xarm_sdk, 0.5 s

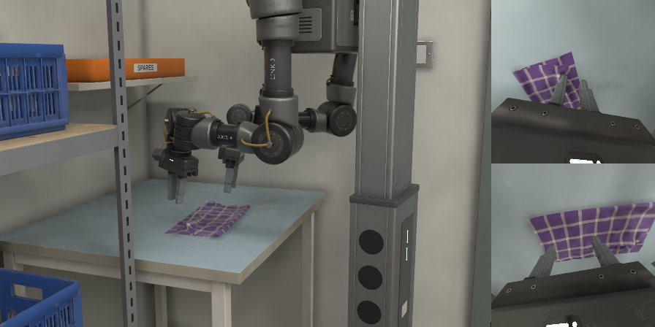R 345 6 867, 12 8 -99, -38 92 3, 69. L 390 208 872, 15 -1 -99, 96 -25 15, 24. Base. Camera -532 1389 1236, 50 -85 -18, -86 -51 -1
right.set_servo_cartesian([344.9, 6.2, 867.2, 178.1, 8.2, -157.9])
right.set_gripper_position(533)
left.set_servo_cartesian([390.2, 208.4, 872.1, 171.6, -1.4, 75.7])
left.set_gripper_position(185)
base.move(0.0, 0.0, 0.0)

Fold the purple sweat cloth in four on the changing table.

right.set_servo_cartesian([331.0, 27.6, 850.3, 178.9, 7.4, -160.7])
left.set_servo_cartesian([388.8, 206.4, 856.5, 172.4, -5.1, 54.0])
base.move(0.1, 0.0, 0.0)
